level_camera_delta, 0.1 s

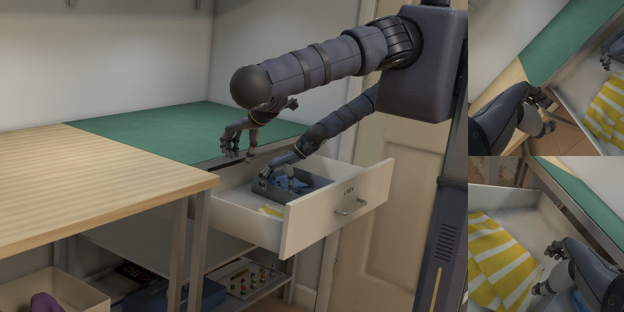R 204 646 1859, -2 100 -7, -98 0 20, 71, tips 15 3 126, 21 87 125, 4 91 125, -12 91 122, -27 92 108. L 65 474 1626, -4 100 4, 68 5 -74, 36, tips 15 -21 124, 21 -72 126, 4 -72 126, -12 -73 122, -28 -75 109. Base. Camera 1336, 3 28 96, 100 -9 0

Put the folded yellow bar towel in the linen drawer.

R497502501496503500487t500503498i500488500m500488500r500488500l500487501 L520526530497494498501t500500500i500500500m500500500r499501500l500501500 B500500500
